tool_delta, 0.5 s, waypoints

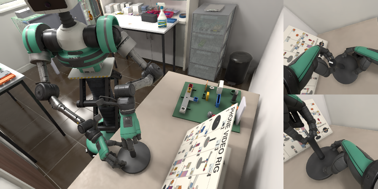R -170 691 357, 82 58 -3, 4 -10 -99, 72, tips 16 4 124, 24 90 126, 6 91 125, -10 40 66, -21 39 60. L -124 592 357, -1 100 0, -6 0 100, 25, tips 15 -26 124, 24 -66 125, 6 -65 124, -10 -40 62, -21 -39 55. Base. Camera 721, -8 68 73, 99 12 0

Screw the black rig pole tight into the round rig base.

R493499503500498499503t488498499i500500500m501500500r500500500l501500499 L500499500500501526485t502474491i497516495m500514494r500499496l500499496 B500500500
